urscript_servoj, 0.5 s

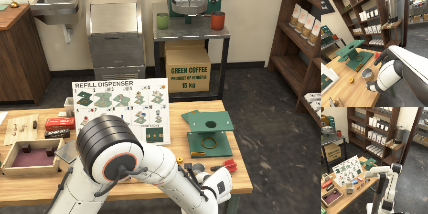R joints 22 28 125 -43 -48 102, 670 -39 67, 38 68 -63, 87 -50 -1, 48, tips 21 19 176, 22 114 178, 9 62 106, -14 57 94, -30 55 84. Torso joints 531. Base. Camera 22 -391 940, 61 52 -61, 63 -78 -3
servoj([0.3859, 0.4869, 2.1875, -0.7442, -0.8295, 1.7884])
rq_move(166)
set_thumb([0.021, 0.019, 0.176])
set_index([0.022, 0.114, 0.178])
set_middle([0.009, 0.062, 0.106])
set_ring([-0.014, 0.057, 0.094])
set_little([-0.030, 0.055, 0.084])
set_torso([0.531])
set_base([0.000, 0.000, 0.0000])

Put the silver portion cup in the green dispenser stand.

servoj([0.3039, 0.5714, 2.1446, -0.6010, -0.8246, 1.7020])
rq_move(165)
set_index([0.022, 0.115, 0.178])
set_middle([0.009, 0.062, 0.105])
set_little([-0.030, 0.056, 0.084])
set_base([0.000, 0.000, -0.0001])
